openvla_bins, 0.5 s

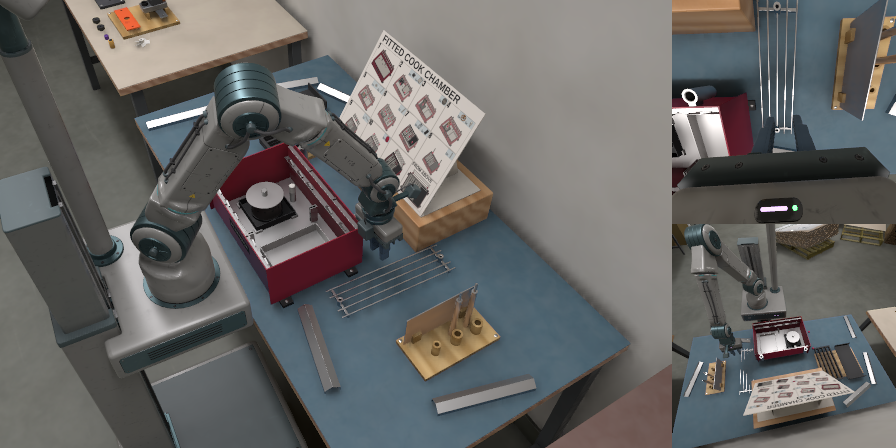R 98 57 1407, 7 64 76, 56 61 -57, 25. Base. Camera 1252, 0 -68 -74

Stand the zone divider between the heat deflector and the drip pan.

194 184 97 122 127 142 59 128 128 128
